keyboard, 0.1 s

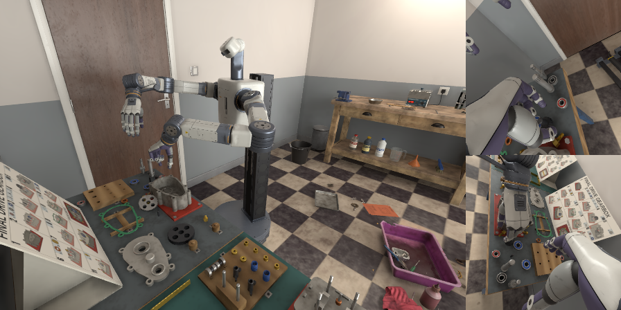R -420 307 948, 0 100 0, 16 0 -99, 96, tips 15 -12 123, 21 106 124, 4 106 125, -13 107 122, -28 104 102. L -296 438 859, 0 100 0, 87 0 -49, 23, tips 15 -20 125, 15 -73 125, 6 -43 74, -10 -40 66, -21 -39 59. Base. Camera 1379, 0 41 91, 100 -1 0

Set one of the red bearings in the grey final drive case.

L> a8 f10 w9 e1
